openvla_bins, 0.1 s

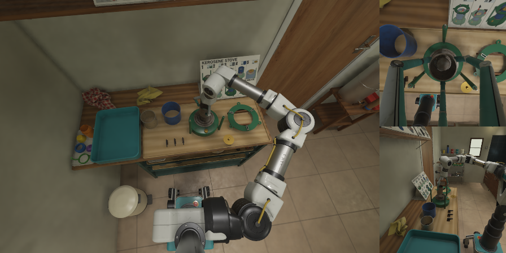R 93 -117 988, -3 21 98, 94 34 -4, 64, tips 0 -38 199, 34 20 199, -33 20 199. Base. Camera 1042, 0 -44 -90

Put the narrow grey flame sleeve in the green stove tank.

128 130 128 128 128 128 72 128 128 128 128 128 128 128 128 128 128 128 128
